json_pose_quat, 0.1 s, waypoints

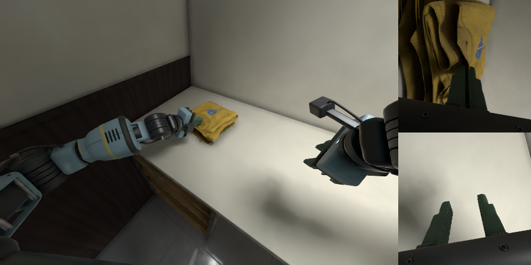R 430 -255 181, 50 -20 -84, 61 -61 51, 36. L 672 46 67, 70 -59 -41, 23 -35 91, 2. Base. Head 5 45. Camera 222 7 443, 70 6 -71, 9 -100 0
{"right": {"position": [0.430, -0.255, 0.181], "rotation": [0.201, 0.876, 0.392, 0.196], "gripper": 0.036}, "left": {"position": [0.672, 0.046, 0.067], "rotation": [0.478, 0.781, 0.307, 0.261], "gripper": 0.002}, "base": [0.000, 0.000, 0.000], "head": [0.087, 0.786]}

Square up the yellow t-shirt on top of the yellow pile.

{"left": {"position": [0.662, 0.051, 0.066], "rotation": [0.487, 0.769, 0.337, 0.243], "gripper": 0.000}, "head": [0.105, 0.786]}
